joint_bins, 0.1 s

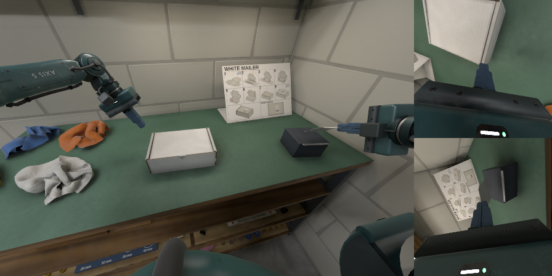R joints 132 124 -104 134 -112 64 -69, 371 -487 1020, 85 -13 -50, -50 8 -86, 0. L joints 108 27 -109 59 -49 79 26, 591 134 977, -1 -41 -91, 2 91 -41, 0. Torso joints 303. Base. Camera 114 -17 1245, 78 -16 -61, -20 -98 0

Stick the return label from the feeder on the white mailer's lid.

128 128 129 128 129 129 128 0 128 128 128 128 128 128 128 0 128 128 128 128
